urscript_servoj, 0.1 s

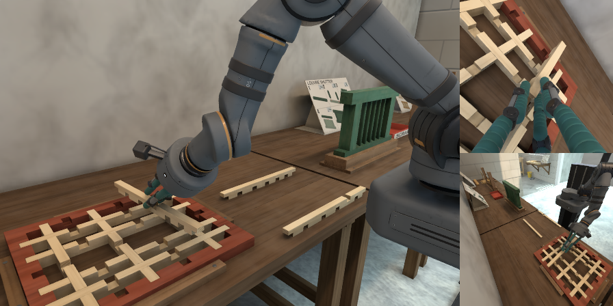R joints -96 56 43 117 63 -41 79, 528 384 86, 77 5 -64, 63 6 77, 21. Torso joints 715. Base. Camera -51 684 397, 70 -64 -31, -67 -74 1
servoj([-1.6685, 0.9713, 0.7418, 2.0458, 1.0932, -0.7233, 1.3728])
rq_move(213)
set_torso([0.715])
set_base([0.000, 0.000, 0.0000])

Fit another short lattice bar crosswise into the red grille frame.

servoj([-1.6679, 0.8813, 0.7991, 1.9580, 1.3155, -0.7638, 1.2994])
rq_move(237)
